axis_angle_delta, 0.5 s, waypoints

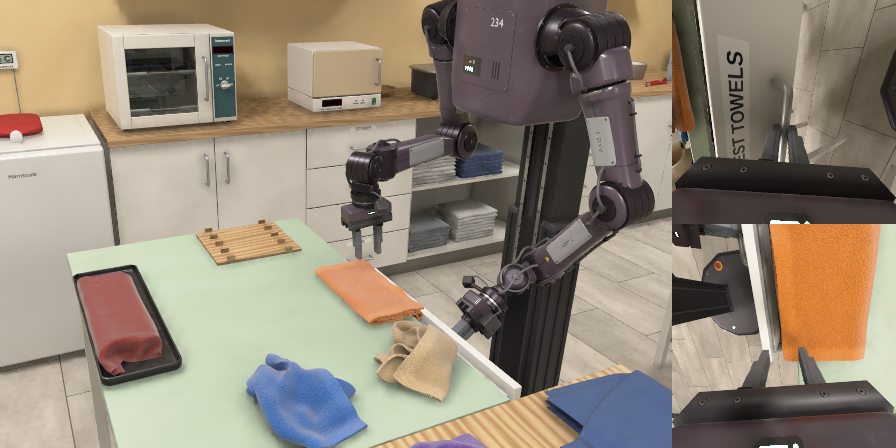R 335 -106 851, -9 0 -100, 100 -1 -9, 40. L 246 116 696, 79 0 -61, -61 0 -79, 11. Base. Camera 1046 1099 1482, -43 -82 -38, -89 45 2

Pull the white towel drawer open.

right position: -0.1 0.0 0.1; rotation: 0.01 -1.00 0.02 0.1
left position: -1.9 0.0 -0.1; rotation: 0.01 0.98 -0.20 2.3; gripper: 0.7
base: 0.1 0.0 0.0
